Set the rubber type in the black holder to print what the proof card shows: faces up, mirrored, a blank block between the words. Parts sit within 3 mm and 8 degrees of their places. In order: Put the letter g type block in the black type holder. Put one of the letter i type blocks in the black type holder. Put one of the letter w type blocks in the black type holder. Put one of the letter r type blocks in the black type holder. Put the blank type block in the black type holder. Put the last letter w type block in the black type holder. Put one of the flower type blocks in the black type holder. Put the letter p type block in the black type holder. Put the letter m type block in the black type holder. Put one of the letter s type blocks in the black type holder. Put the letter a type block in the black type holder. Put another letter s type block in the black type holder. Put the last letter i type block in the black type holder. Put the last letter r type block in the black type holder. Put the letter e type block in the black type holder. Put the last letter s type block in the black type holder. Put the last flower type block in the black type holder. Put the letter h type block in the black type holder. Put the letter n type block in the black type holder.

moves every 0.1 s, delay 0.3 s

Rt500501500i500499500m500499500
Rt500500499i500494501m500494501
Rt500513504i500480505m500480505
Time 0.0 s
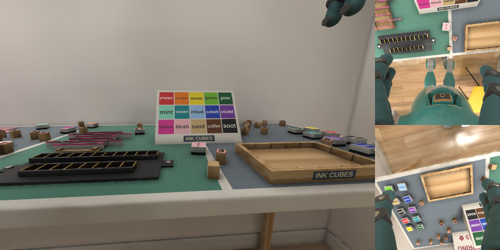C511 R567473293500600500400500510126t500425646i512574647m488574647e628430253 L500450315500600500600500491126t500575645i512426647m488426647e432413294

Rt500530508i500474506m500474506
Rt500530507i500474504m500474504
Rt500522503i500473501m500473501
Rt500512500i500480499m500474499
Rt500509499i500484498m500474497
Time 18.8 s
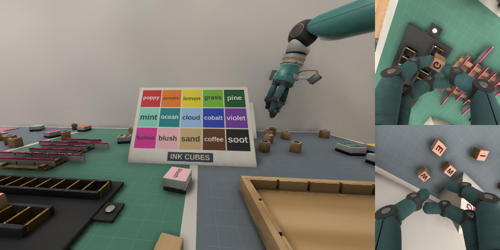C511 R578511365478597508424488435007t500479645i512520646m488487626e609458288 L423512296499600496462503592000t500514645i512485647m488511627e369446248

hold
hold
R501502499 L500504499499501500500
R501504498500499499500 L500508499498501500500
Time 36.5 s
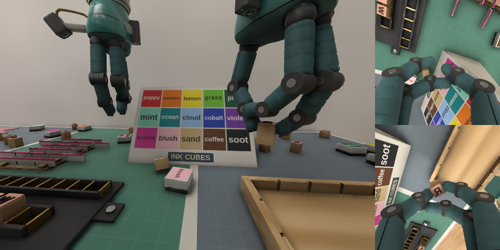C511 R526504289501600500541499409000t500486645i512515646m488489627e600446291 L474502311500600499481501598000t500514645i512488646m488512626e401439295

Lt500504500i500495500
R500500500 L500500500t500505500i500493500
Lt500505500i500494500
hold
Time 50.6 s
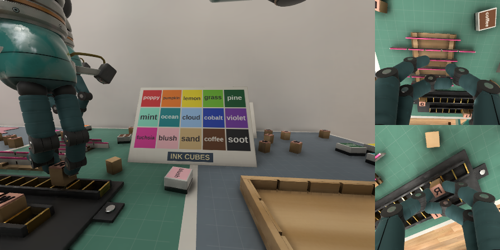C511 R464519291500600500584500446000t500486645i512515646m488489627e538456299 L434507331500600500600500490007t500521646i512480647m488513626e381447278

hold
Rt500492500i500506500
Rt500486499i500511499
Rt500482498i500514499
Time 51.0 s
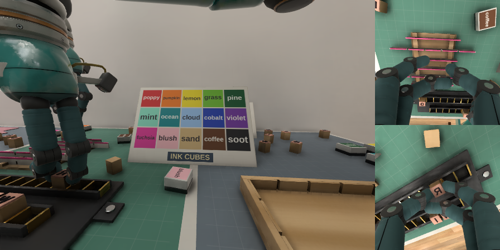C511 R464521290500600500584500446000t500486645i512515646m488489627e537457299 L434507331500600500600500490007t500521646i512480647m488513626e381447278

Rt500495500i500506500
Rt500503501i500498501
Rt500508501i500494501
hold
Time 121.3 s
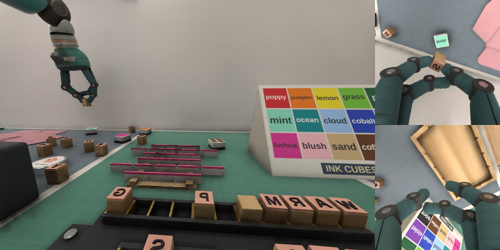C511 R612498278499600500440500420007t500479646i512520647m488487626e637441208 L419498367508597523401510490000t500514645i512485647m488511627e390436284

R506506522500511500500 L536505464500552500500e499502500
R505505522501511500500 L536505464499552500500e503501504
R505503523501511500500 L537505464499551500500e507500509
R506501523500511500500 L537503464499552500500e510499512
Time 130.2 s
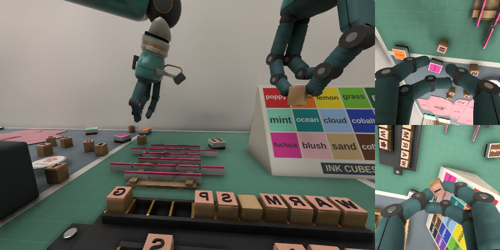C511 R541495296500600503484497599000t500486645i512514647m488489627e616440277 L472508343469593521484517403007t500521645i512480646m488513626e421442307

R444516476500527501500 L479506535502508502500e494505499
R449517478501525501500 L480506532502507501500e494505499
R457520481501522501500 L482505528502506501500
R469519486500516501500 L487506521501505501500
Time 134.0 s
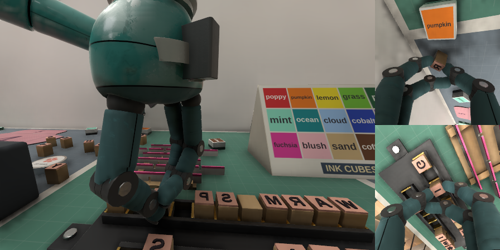C511 R500520280502600503553496585000t500486645i512514647m488489627e566443300 L452522373470590531463519409000t500515646i512486648m488512627e415451307

Rt500492500i500504500
Rt500486499i500507500
Rt500482499i500510500
Rt500493500i500505500
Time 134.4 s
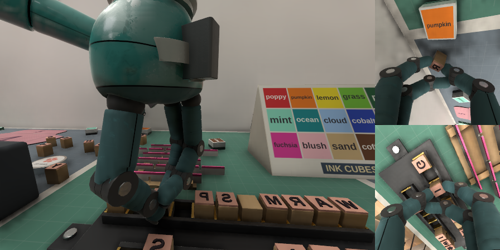C511 R500520280502600503553496585000t500486645i512514647m488489627e566443300 L452522373470590531463519409000t500513645i512485647m488512627e415451307

Rt500503500i500501500
Rt500508501i500497500
hold
hold
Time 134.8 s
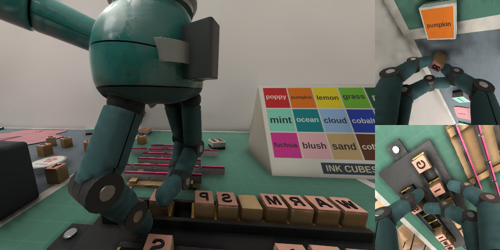C511 R500520280502600503553496585016t500471645i512522647m488487626e566443300 L452522373470590531463519409000t500513645i512485646m488511627e415451307

Rt500502500
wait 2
R500485500 L500484500
R502471501500501500500 L500470499
R513470506500504500500 L504470492501498500500
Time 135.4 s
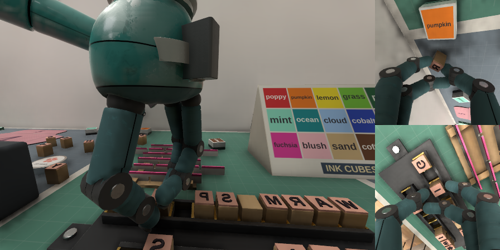C511 R500520280502600503553496585007t500479646i512519647m488487626e566443300 L452522373470590531463519409000t500513645i512485646m488511627e415451307

R527478512500508500500 L508481484500496500500
R541478518500512500500e549486485 L513485476500495500500
R549476521499514500500 L516487469500494500500
R554479523499516500500 L518490465500492500500
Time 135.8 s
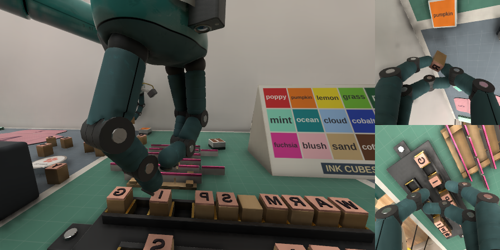C511 R502511281502600503555496583007t500479646i512519647m488487626e571438298 L452513372469590531464520409000t500513645i512485646m488511627e414447306

R556485524500517500500 L518493464500492500500
R556484524500516499500 L519495464500492500500
R555480523500516499500 L519496463499492500500
R555478524500516500500 L519496463499492500500e513491502
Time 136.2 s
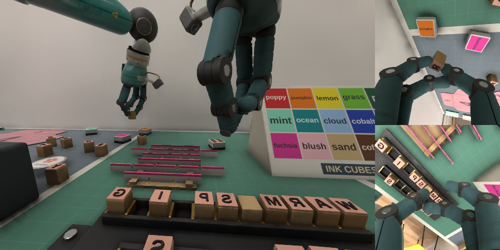C511 R522502289501600502571497571007t500479646i512519647m488487626e594434290 L459507359467590529472520406000t500513645i512485646m488511627e414443305

R554478523500516500500 L519497464500492500500
R554478523500516499500e527499468 L518498464500492500500
R554478523500516499500e522499471 L519499463499492500500
R554479523500516500500e518502475 L518499463499492500500
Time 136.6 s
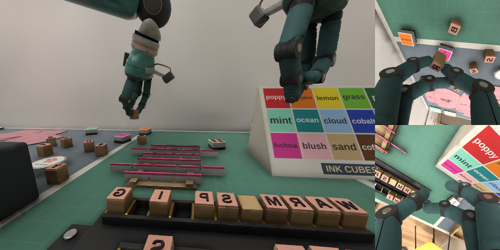C511 R546494299501600502586498551007t500479646i512519647m488487626e615435275 L467505343464590525484520403000t500513645i512485646m488511627e418440305

R556482524500516500500e514503479 L519500464500492499500
R556489524500517500500 L519501464500492500500
R556495524500517499500 L519501464500492500500e524488501
R557501524500517499500 L519501464500492500500e526482498
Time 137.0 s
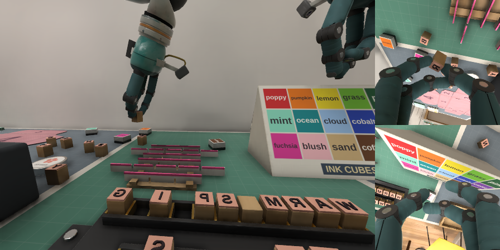C511 R569485308501600501596499529007t500479646i512519647m488487626e626436262 L475505327461590521495521402000t500513645i512485646m488511627e424438306

R557505525500517500500 L519502463500492500500e526487499
R554516523500516500500 L519503463500492499500e525495501
R550526522500515500500 L518503464500492499500e526498501
R548534521500514500500 L518504464499492500500e529498500
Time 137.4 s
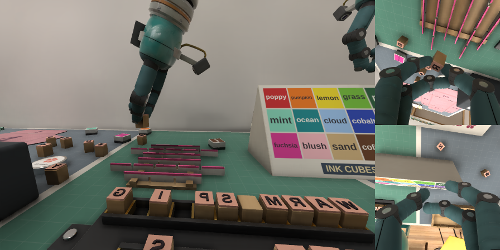C511 R594482319501600500600499504007t500479646i512519647m488487626e630438256 L483505311459590517506522403000t500513645i512485646m488511627e434433307

R547536521501514500500 L519505464499492500500e530498499
R547535521501514499500 L519505464500492500500e532498497
R547534521501514500500 L518506464500492500500
R541533519501512500500 L516507468500493500500
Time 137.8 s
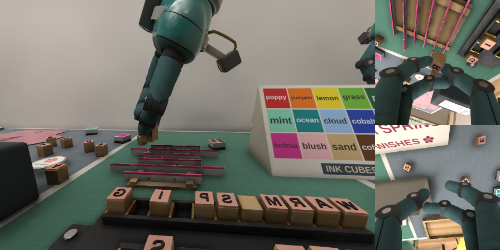C511 R616492328500600499598500481007t500479646i512519647m488487626e631442257 L491506295458590512518522404000t500513645i512485646m488511627e446431307

R535531516500511500500 L514508473500494499500
R525525512500508500500 L511508480500495499500
R517517508501505499500 L507508487
R508509504 L503505494499499500500
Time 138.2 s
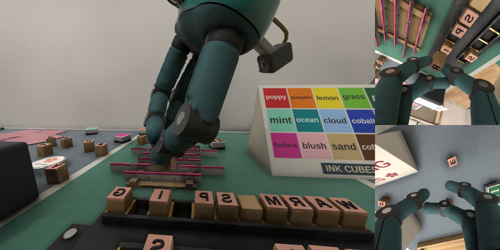C511 R637506336500600500592500462007t500479646i512519647m488487626e630448263 L499509280457590508529522407000t500513645i512485646m488511627e460431306

R502503502
R500500501500500500500
hold
hold
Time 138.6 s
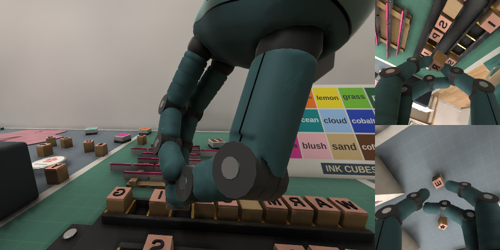C511 R645514340500600500589500454007t500479646i512519647m488487626e628452268 L502512274457590506533522408000t500513645i512485646m488511627e466433305

R500500498 L500501505501500499500
R500501496501499500500 L500501510502501499500
R499504497 L500503512
R499507498 L501505511
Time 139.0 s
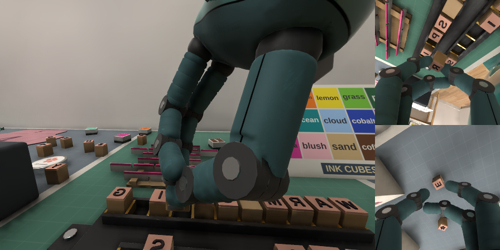C511 R645514340500600500589500454007t500479646i512519647m488487626e628453268 L502512274457590506533522408000t500513645i512485646m488511627e466433305

R500510500 L501506507
R500510500 L500506503
R500509500 L500508501e502501500
R500508500 L500510500
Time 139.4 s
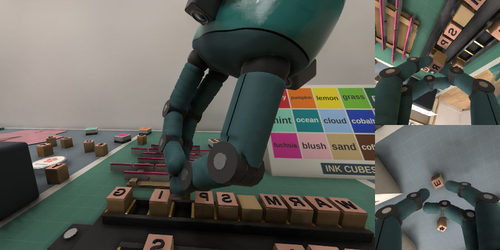C511 R645516339500600500589500455007t500479646i512519647m488487626e629453266 L502513278458590507532523408000t500513645i512485646m488511627e464434306

R500508500 L501510499
R500506501 L500509499
R500504501 L500509500
R500502500 L500509500
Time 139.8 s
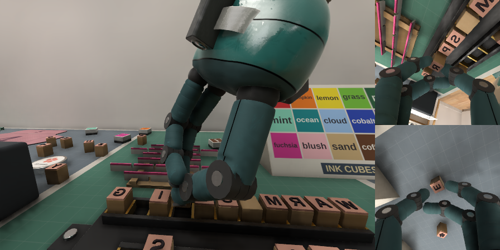C511 R645519339500600500589500455007t500479646i512519647m488487626e629454266 L502516279458590508533523408000t500513645i512485646m488511627e465435306

hold
Lt500502501i500504500
R500501500 L500500500t500503502i500506500
Lt500503503i500508500
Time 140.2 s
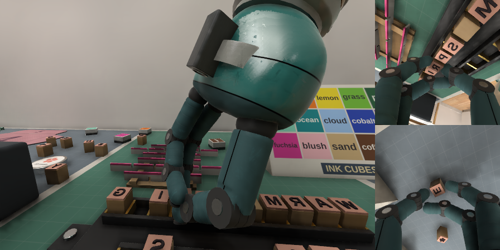C511 R645522339500600500589500455007t500479646i512519647m488487626e629455267 L502521279458590508532523408000t500513645i512485646m488511627e466438307

R500500500 Lt500500501i500510499
Lt500498499i500511498
Lt500497498i500511496
Lt500496497i500510494
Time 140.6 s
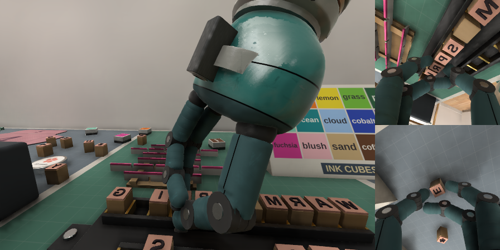C511 R645522339500600500589500455007t500479646i512519647m488487626e629455267 L502521279458590508533523408000t500516646i512485647m488512627e466438307

Lt500494496i500506495
L500500500t500491496i500504496
Lt500489496i500504495
Lt500488497i500505496
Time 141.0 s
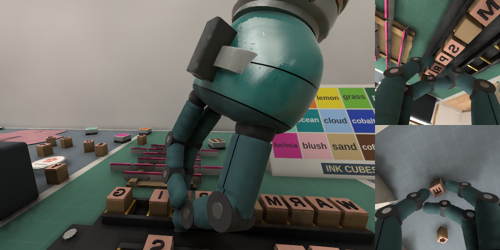C511 R645522339500600500589500455007t500479646i512519647m488487626e629455267 L502521279458590508533523408000t500517646i512488647m488513627e466438307

Lt500488497i500506497
hold
Rt500507500i500494500
hold
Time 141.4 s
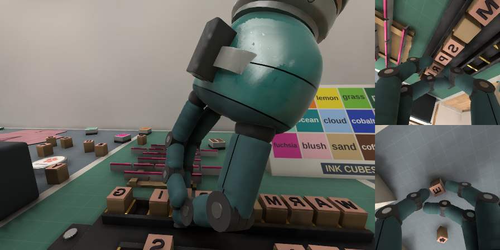C511 R645522339500600500589500455007t500479646i512519647m488487626e629455267 L502521279458590507532523408000t500514645i512485645m488512627e466438307

Rt500505500
hold
Ri500496499
Rt500503499i500494498
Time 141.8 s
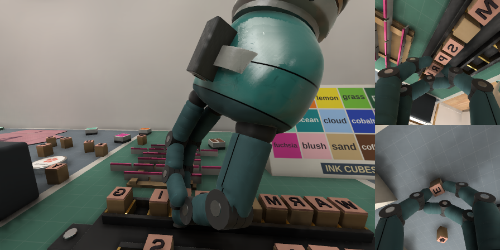C511 R645522339500600500589500455001t500483646i512516647m488488626e629455267 L502521279458590507532523408000t500513646i512485645m488511627e466438307

Rt500505498i500492498
Rt500507497i500492497
Rt500509496i500492497
Rt500511496i500492497
Rt500512496
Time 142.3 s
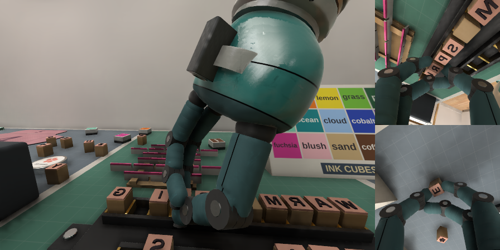C511 R645522339500600500589500455000t500484646i512513647m488488627e629455267 L502521279458590507532523408000t500513646i512485645m488511627e466438307

Rt500513495i500491496
hold
hold
hold
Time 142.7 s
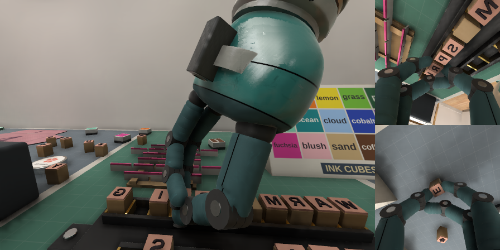C511 R645522339500600500589500455000t500485646i512514647m488488627e629455267 L502521279458590507532523408000t500513646i512485645m488511627e466438307

hold
R499501501
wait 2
Lt500505500i500498500
Lt500514500i500494500
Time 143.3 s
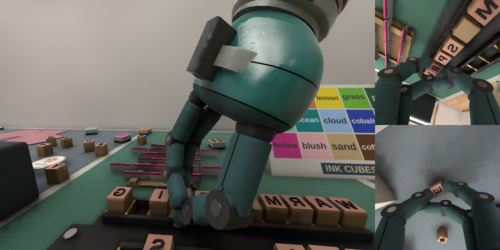C511 R645522339500600500589500455000t500486645i512515647m488489627e629455267 L502521279458590507532523408000t500513646i512485645m488511627e466438307

Lt500517498i500491500
L500500500t500509499i500494500
Lt500499500i500499501
Lt500494501i500503501
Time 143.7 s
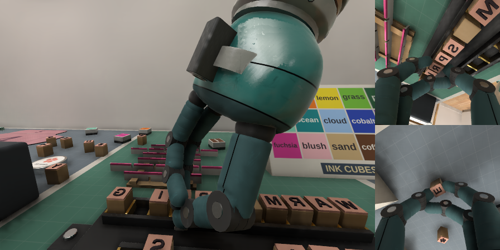C511 R645522339500600500589500455000t500486645i512515647m488489627e629455267 L502521279458590507532523408003t500518646i512483645m488512627e466438307

Lt500494501
hold
Lt500498500
hold
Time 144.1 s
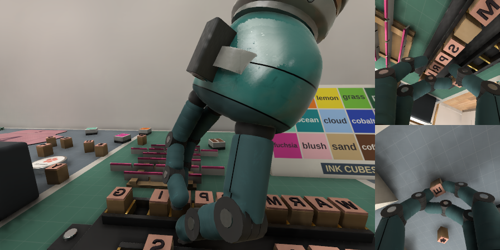C511 R645522339500600500589500455000t500486645i512515647m488489627e629455267 L502521279458590508533523408012t500524645i512478646m488513626e466438307

hold
R500485500 L500484500
R499470499 L499471500
R490465494500497500500 L495476504500500499500
R479469488500493500500 L491490508500500498500
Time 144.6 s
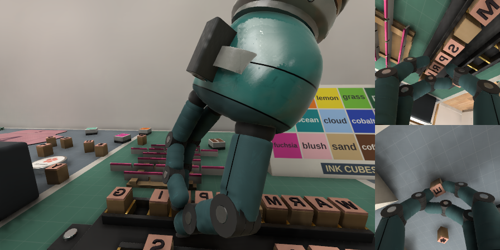C511 R645522339500600500589500455000t500486645i512515647m488489627e629455267 L502521279458590508532523408007t500521646i512480646m488513626e466438307

R468467483500490500500 L487495512500499497500
R460463479500487500500 L484495514499499496500
R456461477500486500500 L482495515499499495500
R456460477500487500500 L482496515499499495500e466497500
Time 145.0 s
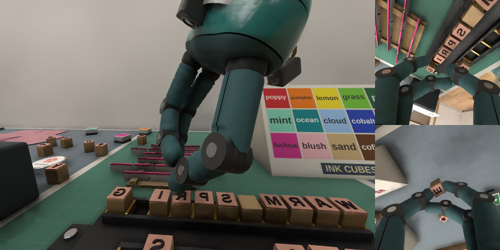C511 R640509336500600501591500459000t500486645i512515647m488489627e630450263 L500512281459591508533522408007t500521646i512480646m488513626e460433306

R457460477499487500500 L483496516500499496500
R456461477499486500500 L483497516500500496500
R454468476499485500500e497487496 L482497516499500496500
R450477474499485500500 L482498516499499495500
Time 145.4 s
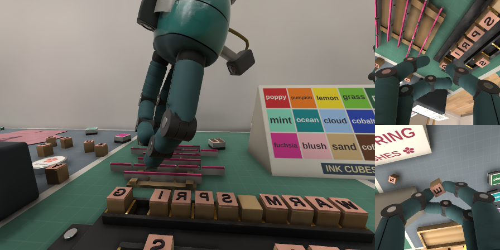C511 R622493327500600501597500477000t500486645i512515647m488489627e633444254 L493510287466594506536519409007t500521646i512480646m488513626e446432307

R448493473499484500500 L482498516500499495500
R447507472500483501500 L482498515500499496500
R447515473500484501500 L483499515499499496500
R446519473499484501500 L483500516499500495500
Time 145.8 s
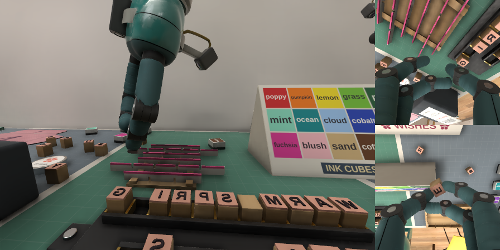C511 R605480318501600501600499496000t500486645i512515647m488489627e632439252 L487509293471596505537516409007t500521646i512480646m488513626e431433306

R446521473499484501500e491496516 L482501516500500495500e472503489
R445521472500483501500e487494520 L482501516500499496500
R446520472500483500500 L483500516499499496500
R447521473499484500500 L483501516499499495500
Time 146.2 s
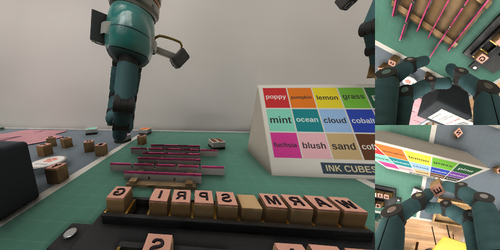C511 R582483307501600502598499520000t500486645i512515647m488489627e631438254 L479508300478597503540512409007t500521646i512480646m488513626e417435303

R447521473499484501500 L482503516500499495500
R445520472500484501500 L482503516500499495500
R446518472500484501500e458495540 L483503515500500496500
R446518472500484501500e450494539 L483503516500500496500
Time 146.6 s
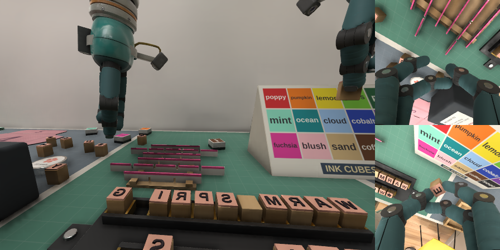C511 R556493293501600501589498546000t500486645i512515647m488489627e624436266 L471509308486599502541508409007t500521646i512480646m488513626e406438298

R446517471500483501500e443497538 L482505516499499496500
R448515471500484501500e439498533 L482505515499499495500
R453517473500486501500e440501526 L485506513500499496500
R460519477499488501500 L487506512500499497500
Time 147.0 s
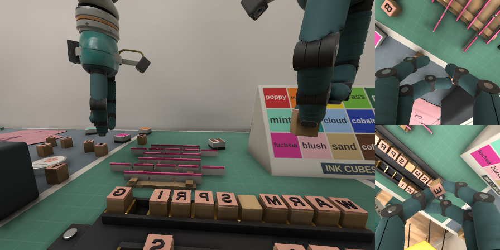C511 R532501281501600502575498566000t500486645i512515647m488489627e605434283 L463510315492600501542505410007t500521646i512480646m488513626e397441293

R470518483499490501500 L491506509500500497500
R480513489500493501500 L495505505
R490507494 L498503502
hold
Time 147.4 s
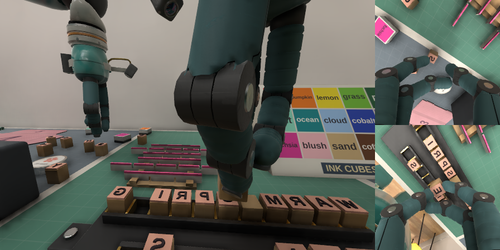C511 R512509270500600502559499581000t500486645i512515647m488489627e579435296 L457513321498600500544501410007t500521646i512480646m488513626e391443289

hold
R501500500500500500500
L500501500
R500503500501500499500 L499503499
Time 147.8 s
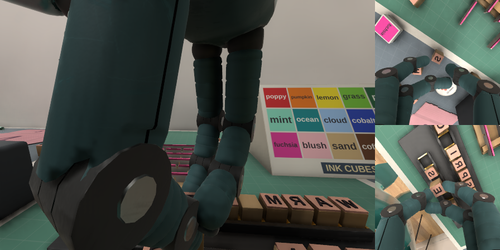C511 R506512267499600502553499585000t500486645i512515647m488489627e571436298 L455514322500600500544500410007t500521646i512480646m488513626e390444288

R501506500502500499500 L498506499
R501510499 L498509499
R500512499 L499511500
R500512500 L500513500
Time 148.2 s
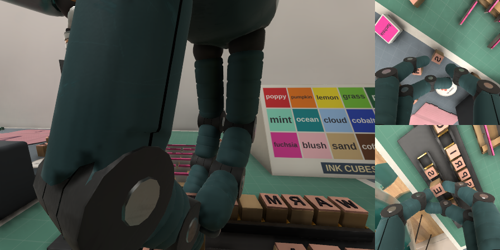C511 R506513267500600502553498585000t500486645i512515647m488489627e571437298 L455515322500600500544500410007t500521646i512480646m488513626e389444288

R500510500 L500513500
R500509500 L500510500
R500508500 L500506500
R500506500 L500503500
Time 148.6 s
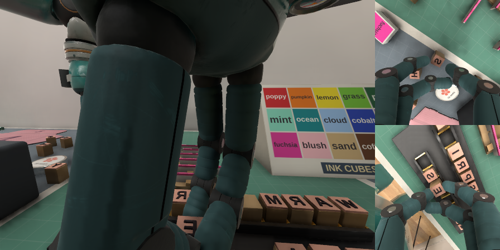C511 R507517267500600503553497585000t500486645i512515647m488489627e569439299 L455519322500600500544500410007t500521646i512480646m488513626e389446288

hold
hold
Lt500493500i500507500
hold
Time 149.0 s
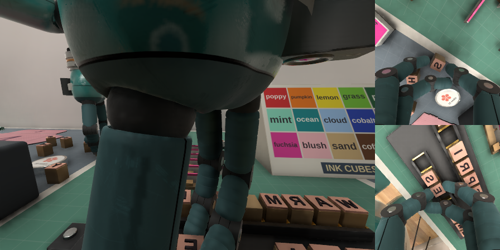C511 R507521267500600503553497585000t500487645i512515647m488489627e568441300 L455522322500600500544500410007t500521646i512480646m488513626e389447289

hold
hold
Lt500497499i500504500
Lt500494498i500505499
Lt500492497i500506499
